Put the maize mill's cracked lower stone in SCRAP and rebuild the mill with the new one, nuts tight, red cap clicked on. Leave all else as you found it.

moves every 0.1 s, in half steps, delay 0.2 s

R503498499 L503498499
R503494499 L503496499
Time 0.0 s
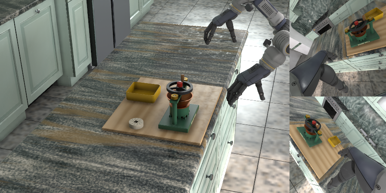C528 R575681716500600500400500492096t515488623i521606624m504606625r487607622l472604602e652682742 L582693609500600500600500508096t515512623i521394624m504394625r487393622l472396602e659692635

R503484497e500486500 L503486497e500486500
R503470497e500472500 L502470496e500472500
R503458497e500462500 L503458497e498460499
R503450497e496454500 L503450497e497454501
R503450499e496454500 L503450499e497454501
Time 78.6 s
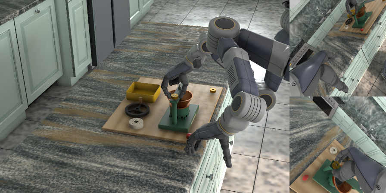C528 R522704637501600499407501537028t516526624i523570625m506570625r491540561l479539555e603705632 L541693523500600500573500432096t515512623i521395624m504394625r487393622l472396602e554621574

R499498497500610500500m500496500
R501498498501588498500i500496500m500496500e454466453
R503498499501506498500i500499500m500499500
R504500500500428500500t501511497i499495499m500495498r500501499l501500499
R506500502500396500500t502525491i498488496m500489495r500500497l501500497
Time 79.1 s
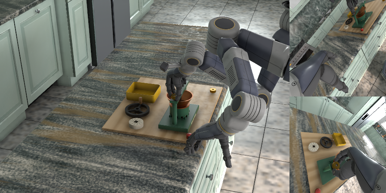C528 R521704637500600500453500588023t515528625i524567626m506566625r490540566l478539560e595700622 L541693523500600500573500432096t515512623i521395624m504394625r487393622l472396602e554621574

R506498502500392500500t504534484i497482493m499483492
R504498502500392500500t503532485r500500497l501500497
R502498501500392500500t502532485i497480493m500482492r500500497
R501496503497392501500m501483493l501500498
R502498501497392501500r500500497l500500498
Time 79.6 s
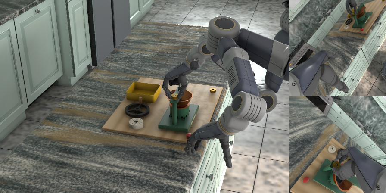C528 R522704637501600500400501507017t517533623i523566625m505564624r490540562l479539556e603705632 L541693523500600500573500432096t515512623i521395624m504394625r487393622l472396602e554621574

R502498501499392502500t501529487i498482494m500485494l500500498
R502498501500390500500t500520492i499488496m500490496
R502498501500390500500t500506498i499496499m500497499r500500501l500500501
R503498499499412502500t500499500i499501500m500501500
R503498499499494502500t500498500i499503500m500502500
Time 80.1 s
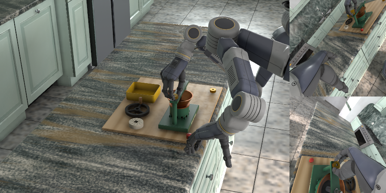C528 R521704638501600500444501417019t517532624i524566625m505565625r490540559l479539554e589698641 L541693523500600500573500432096t515512623i521395624m504394625r487393622l472396602e554621574

R505498498500572500500t500498500i500503500m500503500
R507498499500604500500t500497500i500503500m500503500
R505498498500608500500i500502500
R502498496500608500500i500499500
R499500497500608500500
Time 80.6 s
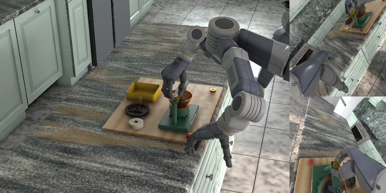C528 R522704637501600500410501457028t517528624i523570625m505569625r490540560l478540555e598703637 L542693523500600500573500432096t515512623i521395624m504394625r487393622l472396602e554621574

R501500498502608501500
R501498498502608501500t500498500m500499500r500500501l501500501
R502498496500608500500t499497500m501500500r500500502l501500502
R502498496500608500500t498503500i500496500m501496500r500501505l500500505
R499498497501608498500t498503500i500501500
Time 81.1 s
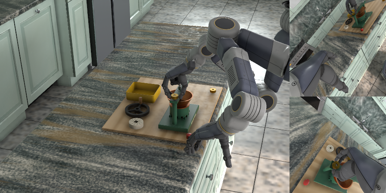C528 R522704637500600499417501556028t517526624i523569625m505569625r490540561l479539556e602704629 L541693523500600500573500432096t515512623i521395624m504394625r487393622l472396602e554621574

R499498497501598498500i500501500m500496500e450462449
R501498498502558501500t500503500m500501500r500500501
R503500499502518501500t501506499i500495500m500496499l501500499
Rt502520494i499488497m500489496r500500498l501500498
R504498502t503523491i499486496m500486494r500500497l501500497
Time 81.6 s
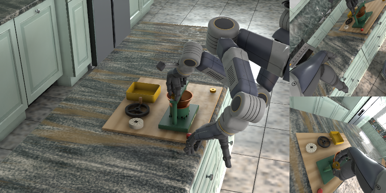C528 R521704636499600500470500595023t515530624i523568625m506568625r490540566l478539560e593698620 L541693523500600500573500432096t515512623i521395624m504394625r487393622l472396602e554621574

R504498502498490499500t502520492i499490496m500488495r500500497
R504498502498450499500t502521492i498490497m499488495r500500497l501500497
R504498502500410500500t501521492r500500497
R506498502500394500500r500500497l500500498
R506498502500392500500t500523491i498489497m500487495r500500497l500500498
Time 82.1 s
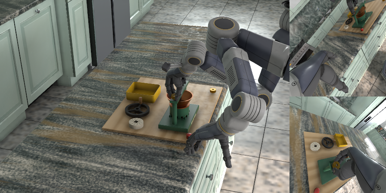C528 R521704637500600499438501578019t517532623i524565625m506566625r490540561l479540555e598702624 L541693523500600500573500432096t515512623i521395624m504394625r487393622l472396602e554621574

R504498502500392500500t500526489i498487496m500486494l500500498
R504498502499392502500t501529487i498485495m500484493r500501497l500501498
R503498503497392501500t501530486i498484494m500483492l500501498
R501498503498392499500
R501498503500392500500m500483493r499501499l500501499
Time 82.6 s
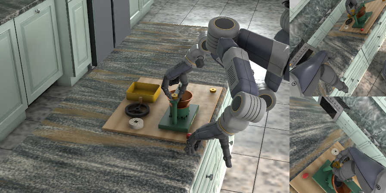C528 R522704637501600500401501486018t517533623i523565625m505566625r490541557l479540552e602705633 L541693523500600500573500432096t515512623i521395624m504394625r487393622l472396602e554621574

R501498503500390500500t500522492i499489497m500488496
R501498503498390499500t500507498i500497499m500496499r500500501
R502498501498412499500t500499500i500501500m500501500r501499501l500499501
R502498501500494500500t500498500i499503500m500502500
R504500500500572500500t500498500i499503500m500503500
